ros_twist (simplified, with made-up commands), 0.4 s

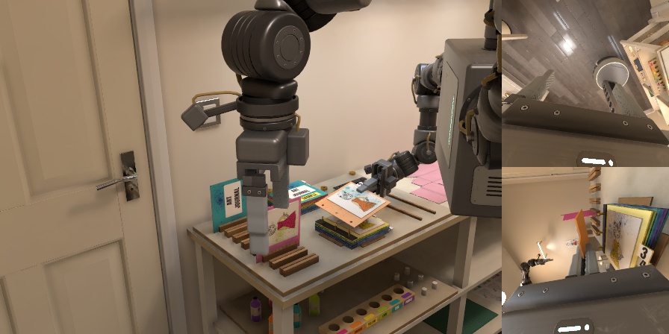R 310 -389 904, 60 78 -16, 1 -21 -98, 4. L 384 501 1247, 0 0 -100, 0 -100 0, 110. Base. Camera 258 1029 1521, 25 -90 -35, -97 -25 -4

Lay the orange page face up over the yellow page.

right_twist: {linear: {x: -0.007, y: -0.002, z: -0.051}, angular: {x: 0.10, y: 0.02, z: -0.08}}
right_gripper: {position: 0.000}
left_twist: {linear: {x: 0.000, y: 0.000, z: 0.000}, angular: {x: 0.00, y: 0.00, z: 0.00}}
left_gripper: {position: 0.110}
cmd_vel: {linear: {x: 0.000, y: 0.000}, angular: {z: 0.000}}
